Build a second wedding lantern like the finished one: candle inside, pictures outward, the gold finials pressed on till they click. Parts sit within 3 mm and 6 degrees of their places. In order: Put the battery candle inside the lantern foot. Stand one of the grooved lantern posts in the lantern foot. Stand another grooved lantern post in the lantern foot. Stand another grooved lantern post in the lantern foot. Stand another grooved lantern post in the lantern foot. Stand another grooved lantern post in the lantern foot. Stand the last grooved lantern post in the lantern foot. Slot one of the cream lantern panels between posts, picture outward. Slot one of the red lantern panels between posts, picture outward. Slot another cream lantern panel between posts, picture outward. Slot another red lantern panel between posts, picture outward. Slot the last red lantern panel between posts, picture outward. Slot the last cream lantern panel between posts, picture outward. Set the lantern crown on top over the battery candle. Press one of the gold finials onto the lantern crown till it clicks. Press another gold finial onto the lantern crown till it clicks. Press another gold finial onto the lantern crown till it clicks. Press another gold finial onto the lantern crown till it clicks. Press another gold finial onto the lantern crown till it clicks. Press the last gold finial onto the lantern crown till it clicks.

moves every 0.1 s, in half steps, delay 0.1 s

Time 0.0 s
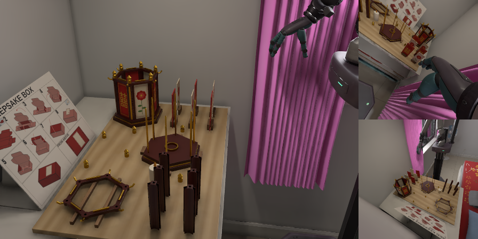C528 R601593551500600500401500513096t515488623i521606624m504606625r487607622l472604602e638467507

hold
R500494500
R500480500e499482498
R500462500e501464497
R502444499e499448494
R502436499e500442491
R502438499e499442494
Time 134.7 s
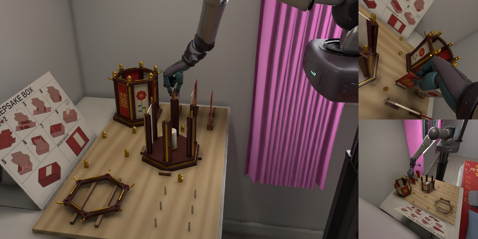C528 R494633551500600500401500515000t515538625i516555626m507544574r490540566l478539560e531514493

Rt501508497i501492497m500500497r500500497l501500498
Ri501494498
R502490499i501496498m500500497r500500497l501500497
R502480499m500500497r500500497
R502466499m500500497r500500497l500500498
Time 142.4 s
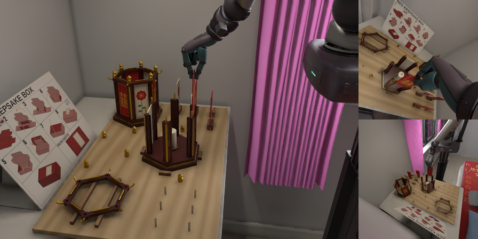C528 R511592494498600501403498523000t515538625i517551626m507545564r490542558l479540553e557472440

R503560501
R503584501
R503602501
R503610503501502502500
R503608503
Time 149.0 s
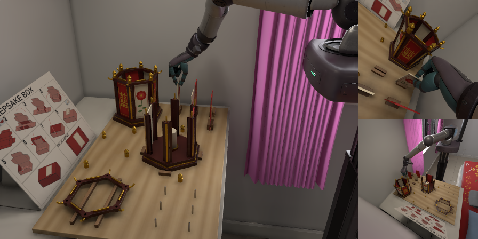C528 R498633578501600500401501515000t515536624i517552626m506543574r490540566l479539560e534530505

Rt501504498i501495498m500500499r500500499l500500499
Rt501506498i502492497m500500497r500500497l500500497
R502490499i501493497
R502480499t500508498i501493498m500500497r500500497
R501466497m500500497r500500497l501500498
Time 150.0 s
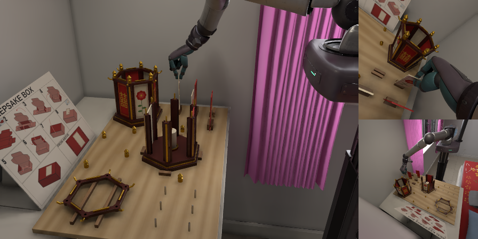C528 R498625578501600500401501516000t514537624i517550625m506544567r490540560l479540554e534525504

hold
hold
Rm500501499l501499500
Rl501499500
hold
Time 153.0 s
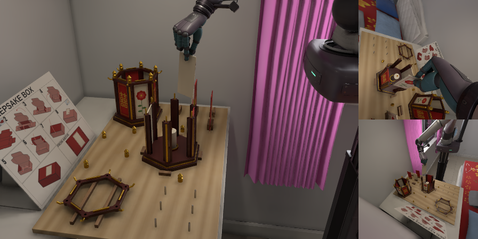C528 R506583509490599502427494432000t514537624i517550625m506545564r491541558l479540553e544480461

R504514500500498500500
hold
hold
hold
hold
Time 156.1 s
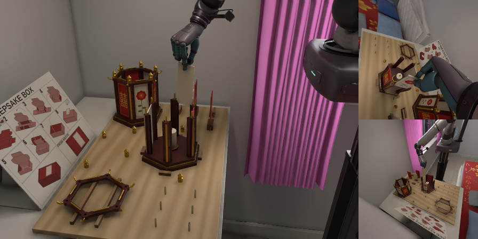C528 R505591510494600497427494432000t514537624i517550625m506545564r491541558l479540553e538487466

hold
hold
hold
hold
R502512499
R502530499
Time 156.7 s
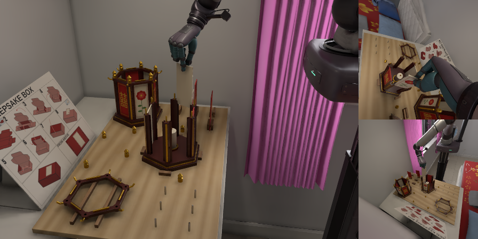C528 R504592511496600496427494432000t514537624i517550625m506545564r491541558l479540553e537489467

R503560501
R503586501e469558520
R503604501500502500500e464572522
R502610499e465578524
R502606499e470574526
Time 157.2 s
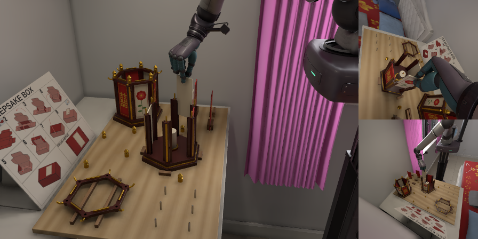C528 R504605511496600496426494432000t514537624i517550625m506545564r491541558l479540553e533497470

R502600499e475572527
R503580501e481558521
R504556500e487542515
R503530501
hold
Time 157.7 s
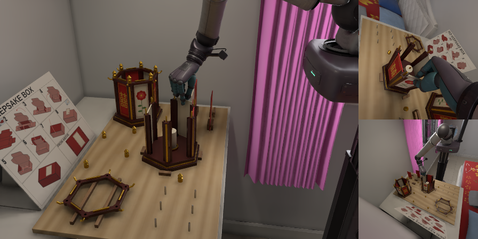C528 R504624511496600496426494433000t514537624i517550625m506545564r491541558l479540553e528510475

hold
hold
hold
R502500499t501504499i501497499
Rt499500500i500501500
Rt500498500i500502501
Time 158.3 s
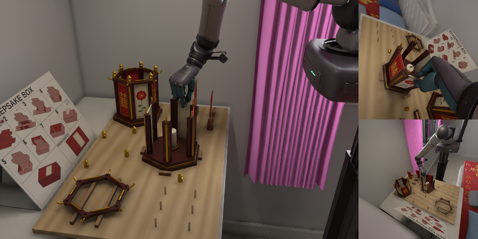C528 R504626511496600496426494433000t515536624i517550625m506545564r491541558l479540553e528511475

R502500499t500496500i499505501
Rt501490500i498517501m500499502r500500502l500500502
Rt501488500i498516500m500499505r500498503l500498503
Rt500494500i498512499m500498505r500499506l500499505
Rt500499500i499504499m500498504
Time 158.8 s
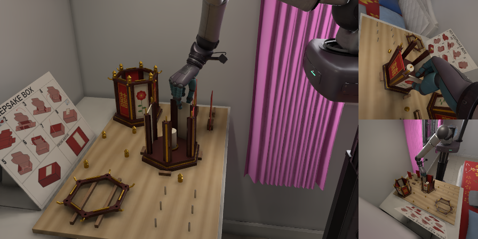C528 R504626511496600496426494433014t515526625i516565626m506544568r491540560l479539555e528511475

Rt500502500m500499504
R503492501t500502500m500500502r500500502l500500502
R503476501m500500502
R504456505500502500500m500501502
R505438511500506500500r499501501
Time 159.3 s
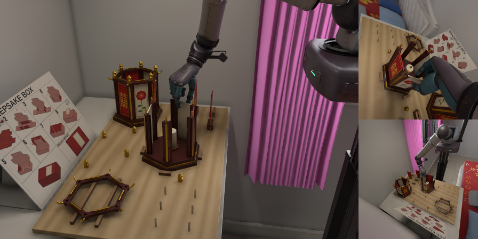C528 R504624511496600496426494433012t515527625i515567625m506542572r491540565l479539559e528511475

R510434537500516500500e516458502
R518440580502532499500m500501501e515472524
R526454620501548497500m500501501e515486548
R531472650503558497500e513500569
R536490666503564497500e512514582
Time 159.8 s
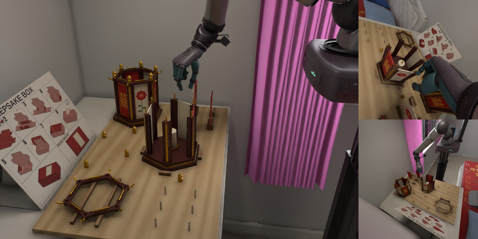C528 R506612524496600497414495448013t515527624i515567625m506543574r490540566l478539559e531503477

R537504674502568495500e512526587
R537514674503568497500e515536588
R536524672503568497500e516544585
R534536656501562497500e515554579
R528550628501552497500
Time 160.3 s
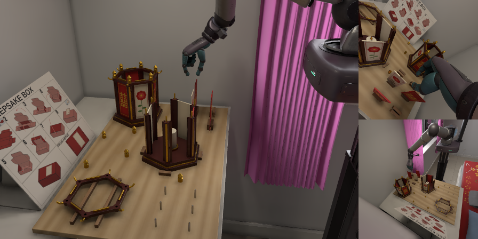C528 R513614560499600500400499493013t515527624i515567625m506544574r490540566l478539559e534508495

R521558591501538497500
R512554552502522499500
R505540522
R502522505
hold
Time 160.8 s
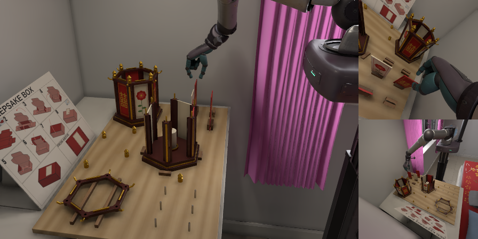C528 R517624575500600500401500515013t515527624i515567625m506544574r490540566l478539559e536519506

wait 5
R503498497
hold
hold
hold
R503516497500502500500t500505500i500495500
R502532495
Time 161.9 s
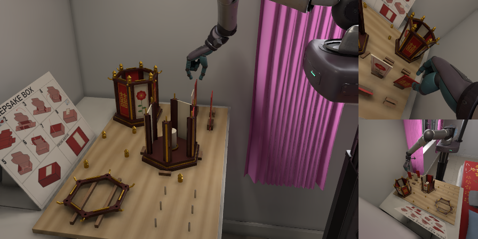C528 R517625575500600500401500515013t515527624i515567625m506544574r490540566l478539559e536519506

R502542495t500505500
R503538497t500505500i501495500
R504524498t500505500i501495500
R502512499t500505500i501495500
Rt500505500i500495500
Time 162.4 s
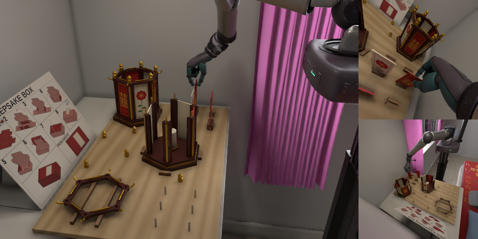C528 R517632575500600500401500516001t515535625i516559626m506544574r490540566l478539559e536523508

Rt500505500i500495500
Rt500505500i500495500
Rt500502500
Rt501505498i501495498m500500499r500500499
R504498498t501507497i502493497m500500497r500500497l501500497
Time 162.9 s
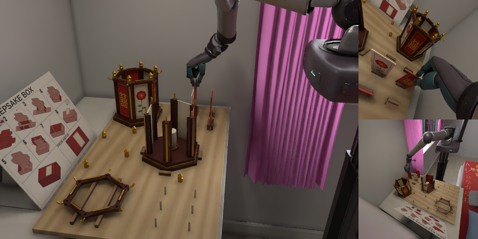C528 R517633575500600500401500516000t515539625i516555626m506544574r490540566l478539559e536524508

R504490498i501494497e497498493
R504480498t500509497i501491497m500500497r500500497e496492491
R501466497m500500497r500500497l501500498
R501456497m500500497l500500498
R502458499
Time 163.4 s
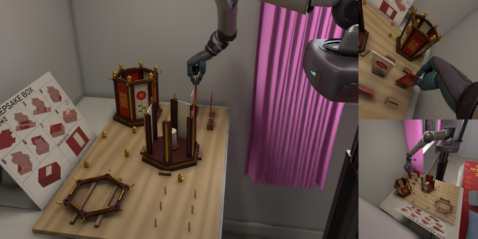C528 R517629575500600500401500516000t515540624i516554626m506544570r490540562l479539556e535523507

R502466499m500500497r500501497l500501498
hold
hold
Rt501509498m500501498r500501498l500501499
hold
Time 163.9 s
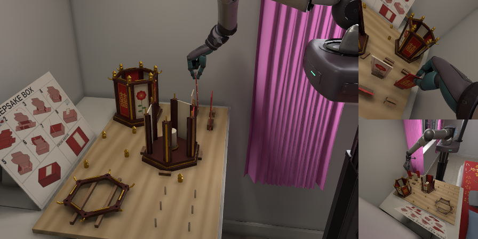C528 R517624575500600500401500516000t515540624i516554626m506544566r490541559l479540553e536519506

hold
hold
Rt502508497r500501500l501499500
hold
hold
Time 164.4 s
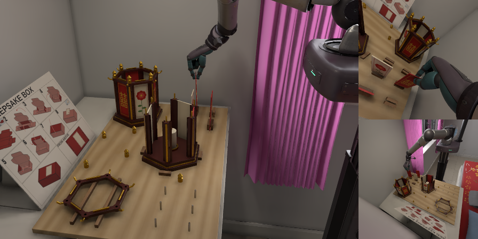C528 R517624575500600500401500516000t515541625i516554626m506545565r490542558l479541553e536519506

hold
hold
hold
hold
hold
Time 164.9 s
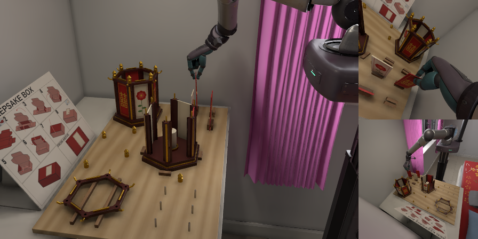C528 R517625575500600500401500516000t515540624i516554626m506545565r490542558l479540553e536519506

hold
R502482499
R502460499
R501420497e500452476
R500384496500502500500e504430463
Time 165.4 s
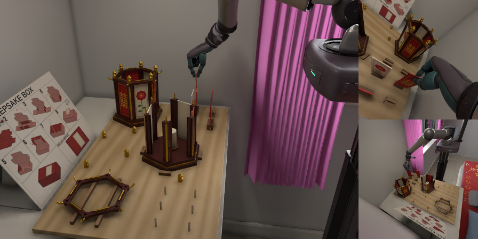C528 R517621575500600500401500516000t515540624i516554626m506545565r490542558l479540553e536517505

R498354486500508500500e505410443
R492340473500518500500e508394420
R481342443502536499500e508386379
R469356415502556499500e510390338
R456386386504574500500e513408302
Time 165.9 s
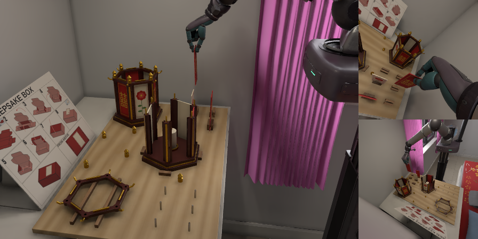C528 R514592570500600501404500528000t515540624i516554626m506545565r490542558l479540553e537499492

R452416370504586500500e527426289
R453448372504584498500e536446309
R456470386504576498500
R461482401504568500500
R462488408506566499500
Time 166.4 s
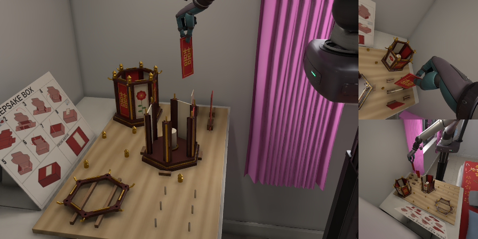C528 R505578545502600502434500575000t515540624i516554626m506545565r490542558l479540553e542483454

R462490408505566498500e488632328
R459490407504566498500e489660341
R459490402504568498500
R454488391504578498500
R450488376503590497500e508644429
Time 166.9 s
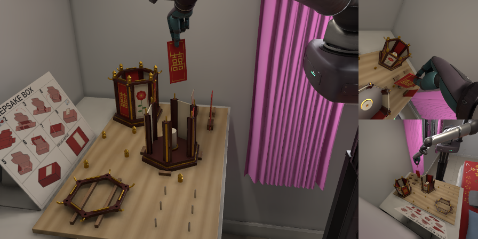C528 R496576525505600504474498596000t515540624i516554626m506545565r490542558l479540553e541507421

R444492363505600496500e498620466
R440496354504606494500e484588503
R441508356502606495500e471554533
R447520364499600494500e461534554
R460538395499580494500
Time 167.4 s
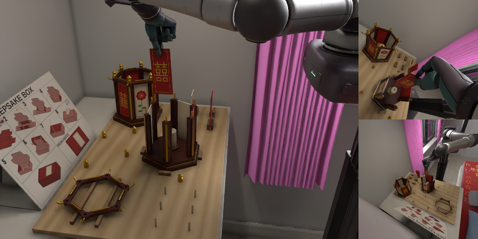C528 R484575496509600502542494591000t515540624i516554626m506545565r490542558l479540553e540530413

R474552426498556495500e468512551
R487556460497532497500e479500536
R495546483e491496519
R500528496
hold
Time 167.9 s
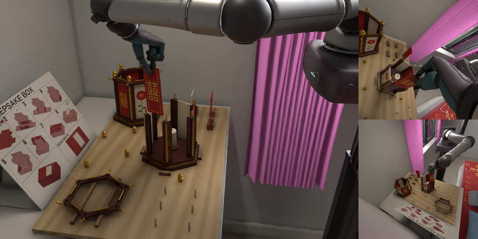C528 R479585483512599499568493573000t515540624i516554626m506545565r490542558l479540553e535533421

hold
hold
hold
hold
hold
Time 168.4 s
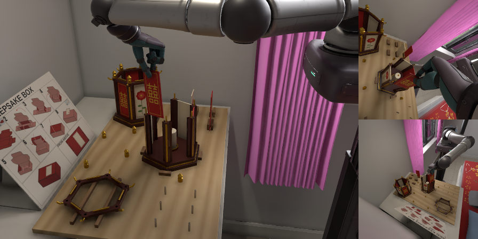C528 R479586483512599498568493573000t515540624i516554626m506545565r490542558l479540553e535533421

R502498504
R502498505
R503498507
hold
hold
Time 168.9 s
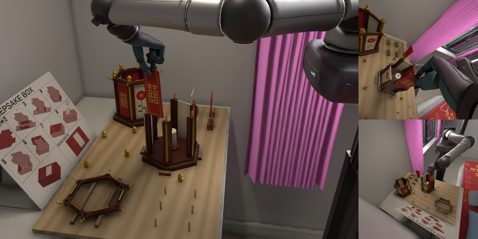C528 R479586484512599498568493573000t515540624i516554626m506545565r490542558l479540553e535533422

hold
hold
R505500502499498498500
R505502502
R505504502
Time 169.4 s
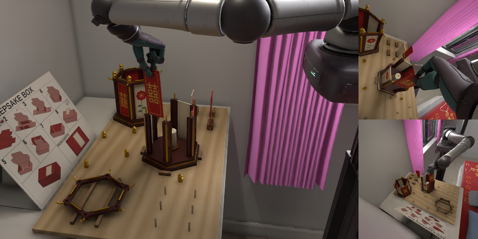C528 R479586484512599498568493573000t515540624i516554626m506545565r490542558l479540553e535533422

R503506503
R503508503
R502510504
R502508504
R500506504
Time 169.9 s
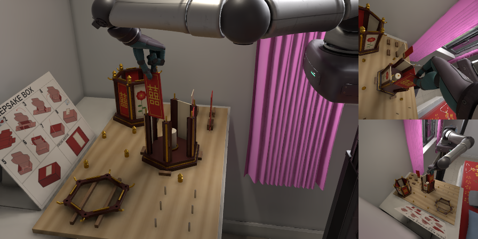C528 R479588484513599498568493573000t515540624i516554626m506545565r490542558l479540553e535534422

R498504505
R500504504
R503506501501500502500
R509508496502500505500
R516510491506500508500
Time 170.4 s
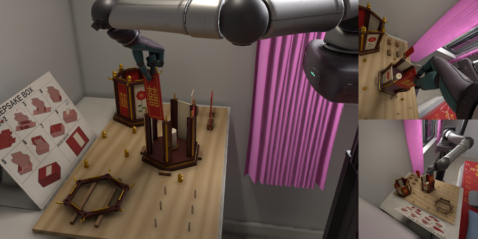C528 R479589485512599498568493573000t515540624i516554626m506545565r490542558l479540553e534535422

R521512489509500511500
R523514488510500513500
R518510492
hold
hold
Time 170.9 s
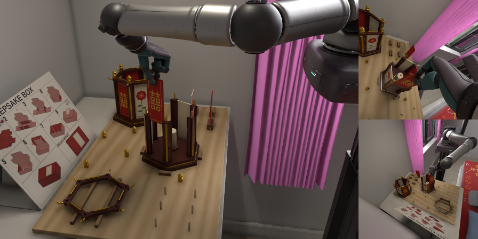C528 R482592482505600503568494573000t515540624i516554626m506545565r490542558l479540553e539536415

R503498503501500502500
hold
R503498501
hold
R501506502
R503520501
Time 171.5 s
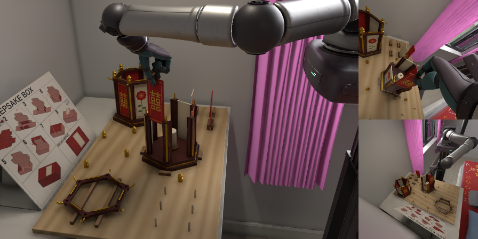C528 R482592482504600504568494573000t515540624i516554626m506545565r490542558l479540553e540536414

R503546501e499528503
R503572501e500544504
R503596503
R503606503
R503610503
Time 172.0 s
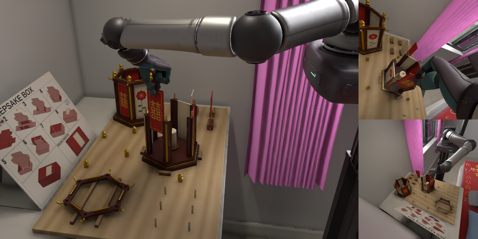C528 R482602482504600504568494573000t515540624i516554626m506545565r490542558l479540553e539542414

R503606501e498554516
R503590501e500548515
R503568501e499540513
R503542501
hold
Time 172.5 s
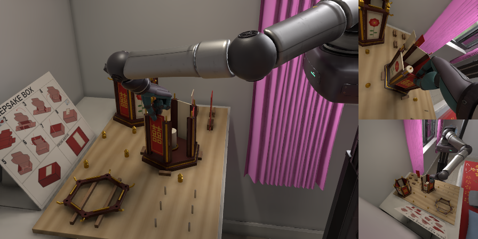C528 R482622482505600504568494573000t515540625i516554626m506545565r490542558l479540553e539552417

hold
hold
hold
R503500503t501504499i501496499
Rt500499500i500499500
R502502504t500498500i500502500
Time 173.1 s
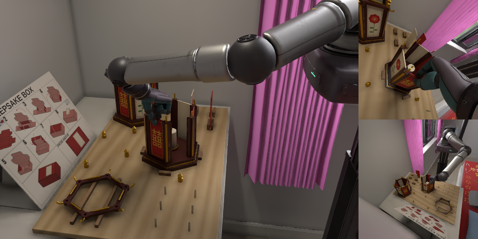C528 R482626482504600504568494573000t515540624i516554626m506545565r490542558l479540553e539554418

Rt500496500i499504500
R501500502t501490499i499511499m500500502r500500502l500500502
Rt501488499i499513499m500498504r500500503l500498502
R503498501t500491500i499509500m500499503r500500504l500499505
Rm500498505r500498506
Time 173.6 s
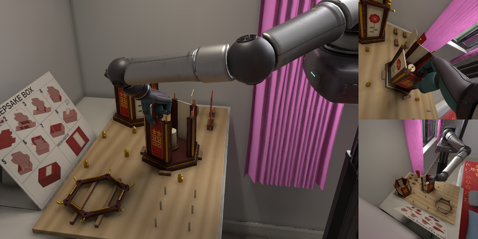C528 R482626482504600504568494573007t515531624i516563625m507544567r490542559l479540554e539554418

R503490501r500498504
R503476501i500499500m500499504r500498503l500500502
R507456506500502500500r500500502
R512438512500504500500m500501502
R529432535498514501500
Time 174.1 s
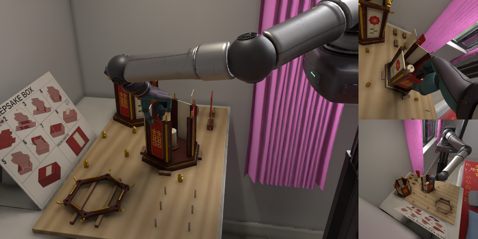C528 R482623482504600504568494573013t515527625i515567626m507542572r490540565l478539559e539552417

R554438568498528501500e488472512
R579454601499544503500m500501501e475478533
R597472626499554503500e468488551
R607486634499560503500e462492567
R611498639499562503500e459498581
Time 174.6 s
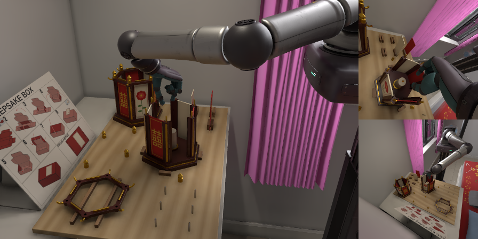C528 R491613494504600503580495560013t515527625i515567626m507543574r490540566l478539559e536546420

R614504640499562503500e459502595
R613510643499562503500e458504613
R612516641500562504500e461506624
R611524637500560504500e467510635
R600536624502554504500e477520632
